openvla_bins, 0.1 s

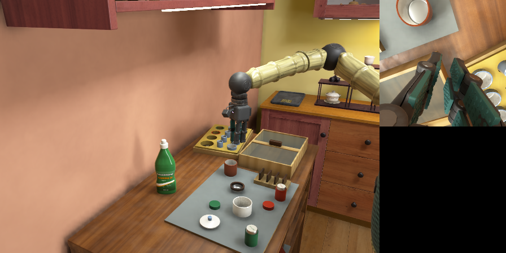R 199 47 1263, 3 92 38, -35 -35 87, 16. Camera 1408, -2 -92 -38

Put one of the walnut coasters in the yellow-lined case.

133 132 119 127 115 123 36
